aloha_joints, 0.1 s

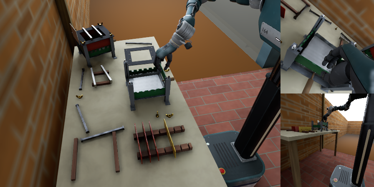R joints 65 66 -91 123 30 -60 75, 485 -198 960, 3 1 -100, 100 0 3, 13, tips 15 33 124, 24 61 125, 6 61 125, -10 40 66, -22 39 60. Torso joints 801. Base. Camera 738 644 1594, -10 -72 -68, -98 18 -4
[1.143, 1.160, -1.589, 2.154, 0.522, -1.047, 1.308, 0.14, 0.015, 0.033, 0.124, 0.024, 0.061, 0.125, 0.006, 0.061, 0.125, -0.010, 0.040, 0.066, -0.022, 0.039, 0.060, 0.801, 0.000, 0.000, 0.000]

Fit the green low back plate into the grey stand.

[1.112, 1.148, -1.595, 2.131, 0.484, -1.027, 1.326, 0.02, 0.015, 0.036, 0.123, 0.024, 0.059, 0.124, 0.006, 0.059, 0.124, -0.010, 0.041, 0.066, -0.021, 0.039, 0.060, 0.801, 0.000, 0.000, 0.000]
